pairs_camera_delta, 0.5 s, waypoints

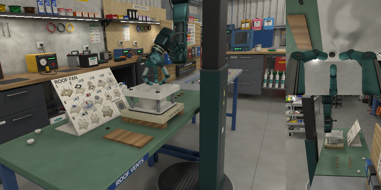R 65 -51 1048, 5 96 26, 90 -16 40, 33, tips 0 -25 136, 21 12 136, -21 12 136. Base. Camera 1233, -6 -96 -26

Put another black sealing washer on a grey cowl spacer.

position x=-96 y=-47 z=+146 rotation rx=+2.0 ry=+31.0 rz=+8.2 grip=+1 thumb thumb_x=+0 thumb_y=+0 thumb_z=+0 index index_x=+1 index_y=+0 index_z=+1 middle middle_x=+0 middle_y=+0 middle_z=+0
